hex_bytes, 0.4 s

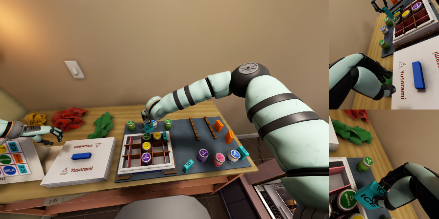R -89 459 379, 1 100 1, -57 0 82, 15, tips 13 24 104, 19 51 106, 4 52 105. L -492 447 261, 0 100 0, -75 0 -66, 15, tips 13 -25 104, 18 -53 106, 3 -54 105. Base. Camera 650, 0 69 73, 100 -1 0

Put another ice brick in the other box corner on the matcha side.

ACE8D27FF7FD8071ADFDA80D802805800800800800800800800800800800800800CF7800800800800800800800800800800800800
